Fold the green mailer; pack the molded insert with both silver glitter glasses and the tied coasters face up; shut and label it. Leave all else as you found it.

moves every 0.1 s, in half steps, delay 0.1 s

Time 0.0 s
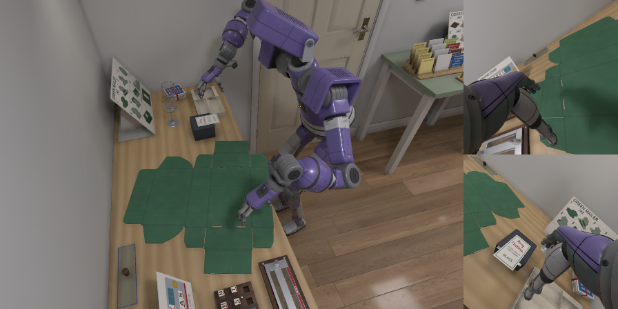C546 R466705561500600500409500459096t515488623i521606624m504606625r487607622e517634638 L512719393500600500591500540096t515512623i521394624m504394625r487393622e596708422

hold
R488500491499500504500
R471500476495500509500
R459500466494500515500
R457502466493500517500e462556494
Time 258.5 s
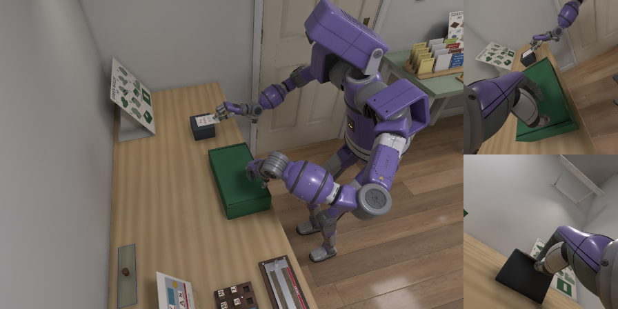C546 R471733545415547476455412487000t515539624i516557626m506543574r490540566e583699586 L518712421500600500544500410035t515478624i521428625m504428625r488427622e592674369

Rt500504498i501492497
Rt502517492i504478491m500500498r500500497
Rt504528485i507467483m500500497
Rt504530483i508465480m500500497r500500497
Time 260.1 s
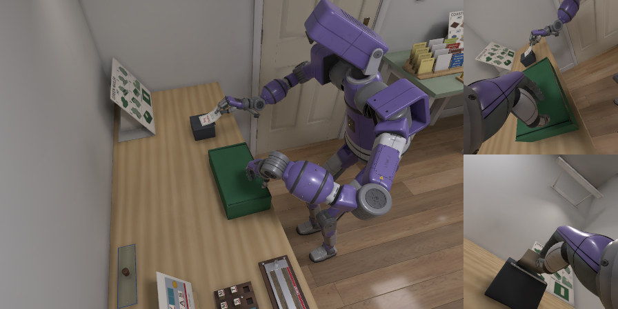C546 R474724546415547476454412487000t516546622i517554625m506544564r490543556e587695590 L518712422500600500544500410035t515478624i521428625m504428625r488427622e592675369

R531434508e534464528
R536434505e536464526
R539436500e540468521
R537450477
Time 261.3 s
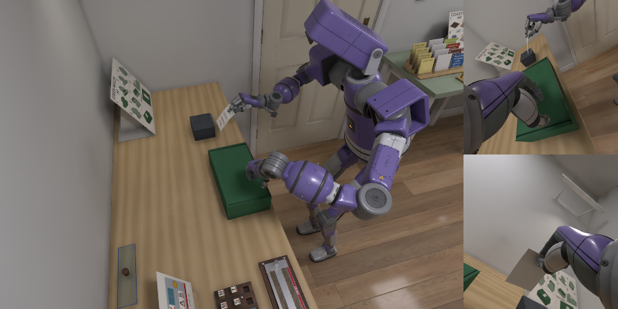C546 R491702516415547477455412488000t516546622i517554625m506545563r490543556e591698588 L518712422501600500544499410035t515478624i521428625m504428625r488427622e592674369

R521500392t504525486e473566424
R520498394e477562417
R520500394e478558411
R519500391e480552404
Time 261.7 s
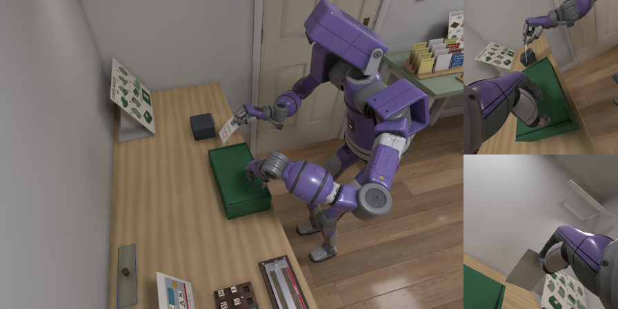C546 R495702493415547476455412487000t516546622i517554625m506545563r490543556e585711573 L518712422501600500544499410035t515478624i521428625m504428625r488427622e592674369

R518502393e485544401
R518500393e490536400
R521502392e492530398
R519500391e492524398
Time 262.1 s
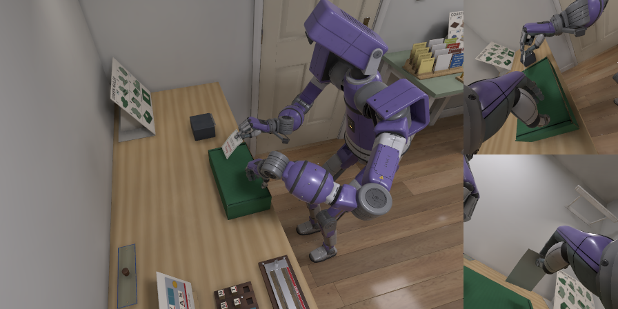C546 R498702473415547476455412487000t516546622i517554625m506545563r490543556e582721552 L518712421500600500544499410035t515478624i521428625m504428625r488427622e592674369

R519500399t504525487i507466479e494516405
R513500437
hold
hold
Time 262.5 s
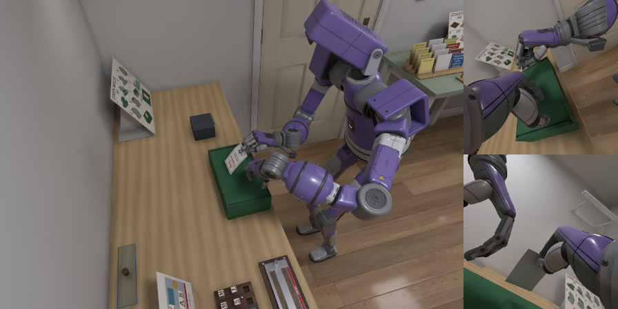C546 R503702451415547476455412487000t516545622i517553625m506545563r490543556e581725533 L518712421501600500544500410035t515478624i521428625m504428625r488427622e592674369

hold
hold
hold
R487522501 L477506508t500495500i500504500m500505500r500505500
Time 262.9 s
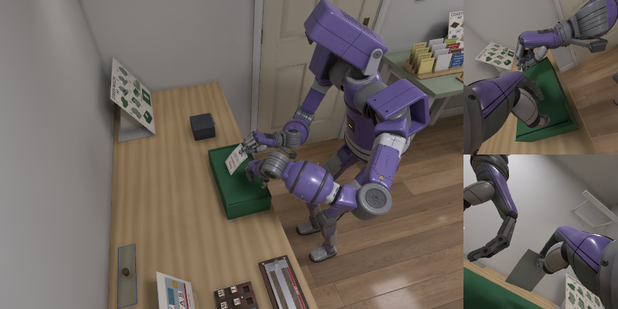C546 R502702451415547476455412487000t516545622i517553625m506545563r490543556e581725533 L518712422500600500544500410035t515478624i521428625m504428625r488427622e592674369

R477544500500498500500 L454512517
R481552501 L442516522i500504500m500505500r500505500
R495544503 L443516520499498502500t500501500i500499500m501500500r500503500
R511536505 L445516518t500493498i500504499m500502499
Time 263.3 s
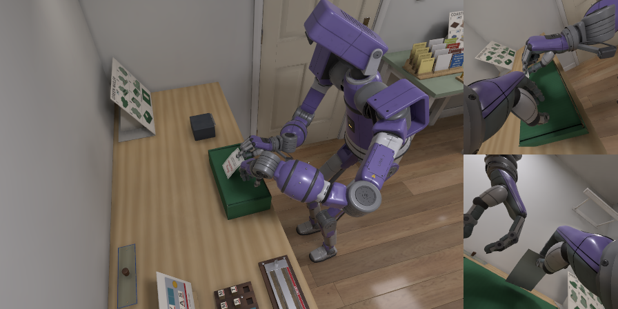C546 R499709451415547475455412487000t516545622i517553625m506545563r490543556e581725534 L510714424501600500544500410026t515473624i521432625m504433625r488432622e585675373

R519534505 L447514521t500499500i500502500m500502500
R521534506 L453514543t500496499i500502500m500501500
R519534507 L464514565t501488497i500506499m500504499e460502541
R517534507 L472514575t500500501i500500501m499500500e462502542
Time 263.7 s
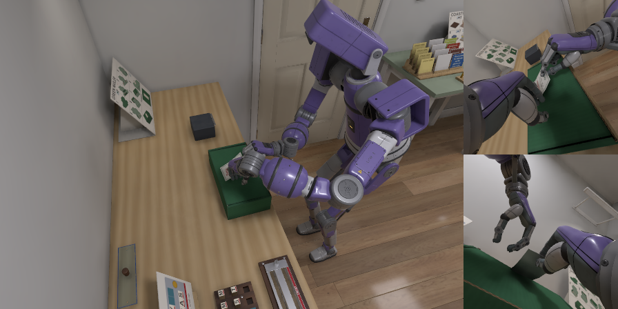C546 R502717452415547475455412487000t516545622i517553625m506545563r490543556e584726536 L499717430500600500544500410022t515471624i521434625m504434625r488434622e576677381

R515532504 L476516568t500495499i500504499m500502499e467504539
R510522503 L481522555t499508502i500498501m500498501
L485524540
L490528530
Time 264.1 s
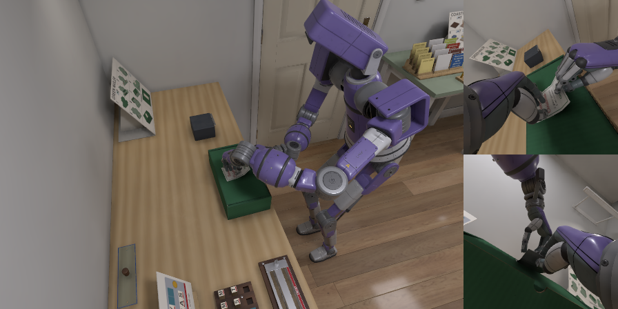C546 R506723453415547475455412487000t516545622i517553625m506545563r490543556e587726538 L494721444500600500544500410015t515466623i521437625m504436624r488434622e568678390

L494532521
L497526510
Rt504520491i505474486 L499520504
Rt501507497i501491496 L502518499
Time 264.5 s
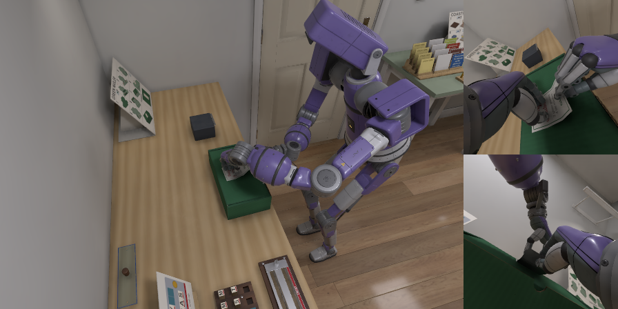C546 R505723453415547475455412487000t516545622i517553625m506545563r490543556e587726538 L492726449500600500544500410021t515472624i521437625m504434625r488434622e567680394

R499496498t500500499i500501500 L502518499i500496501
R499492498t500499500i500502500
R500490500t500500499i500502500 Lt501499500i501495501
R502486501t501501499i500503500 Li501494501
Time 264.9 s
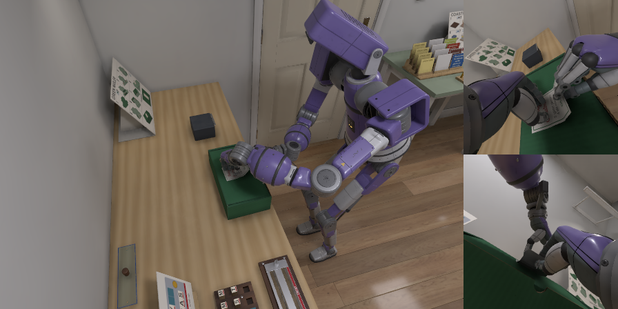C546 R505723453415547475455412487000t515540623i517554625m506545563r490543556e586726538 L492726449499600500545500410021t514472624i521438625m504434625r488434622e567680394

R504482501t500498499i499506500m500500502r500499502
R504480501t500492500i499510501r500499505
R505480503t500491500m500499507r500497506 Lt501500501
R509480505t500494499i499506500m500499504r500498506e498498506 Li500497501
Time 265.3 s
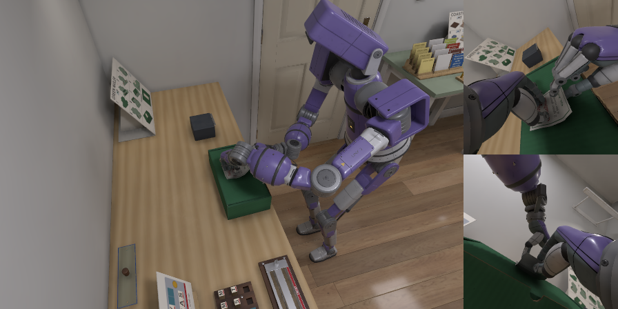C546 R506720453415547475455412487007t515531624i516560625m506545564r490542558e587726538 L492726449499600500545500410022t515471624i521434625m504434625r488434622e566680394

R514482504t499498499m500498505r500499505 Li499498501
R514484504t499501499m500499504
R515484504 Li499500500
R517482505t500505499m500500502r500500501
